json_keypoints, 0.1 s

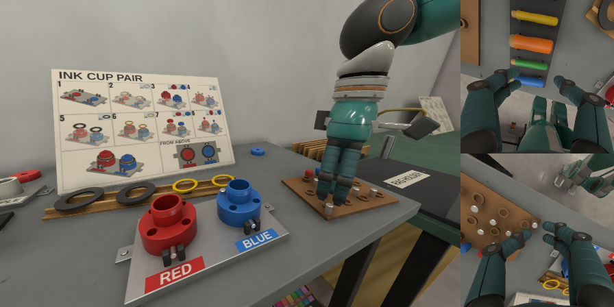R 333 -291 58, -3 5 -100, -48 88 6, 17, tips 0 -18 145, 12 17 147, -12 16 146. L 396 248 115, -1 2 -100, 29 -96 -2, 53, tips 0 36 146, 12 -35 146, -12 -35 146. Base. Head -23 20. Camera 193 -37 210, 86 -37 -34, -40 -92 0
{"right": {"points": [337.0, -297.3, 177.5, 341.9, -307.1, 56.6, 324.2, -274.8, 58.9], "thumb": [0.0, -17.6, 145.3], "index": [11.5, 16.5, 146.9], "middle": [-11.5, 16.3, 146.4]}, "left": {"points": [396.7, 245.6, 234.6, 406.6, 213.1, 113.8, 385.0, 283.4, 115.5], "thumb": [0.0, 35.8, 145.6], "index": [11.5, -35.1, 146.2], "middle": [-11.5, -34.5, 146.4]}, "base": [0.0, 0.0, 0.000], "head": [-0.408, 0.350]}

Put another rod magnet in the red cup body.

{"right": {"points": [339.2, -297.1, 174.0, 344.2, -307.2, 53.1, 326.4, -274.5, 55.4], "thumb": [0.0, -17.5, 145.3], "index": [11.5, 16.2, 146.5], "middle": [-11.5, 16.0, 146.4]}, "left": {"points": [396.8, 245.6, 234.4, 406.6, 213.2, 113.6, 385.1, 283.3, 115.3], "thumb": [0.0, 36.4, 145.5], "index": [11.5, -35.7, 146.2], "middle": [-11.5, -34.7, 146.4]}, "base": [0.1, 0.2, 0.000], "head": [-0.406, 0.350]}
